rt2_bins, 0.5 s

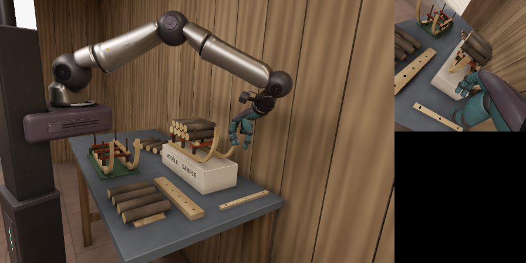R 407 -434 232, 0 1 -100, 31 95 1, 32, tips 15 23 124, 24 70 125, 6 70 125, -10 40 66, -21 39 59. Base. Camera -298 -809 465, 76 61 -24, 63 -77 4

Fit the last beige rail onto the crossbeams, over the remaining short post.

0 126 130 36 128 128 128 170 128 128 128 128 128 128 128 128 128 128 128 128 128 128 128 128 128 128
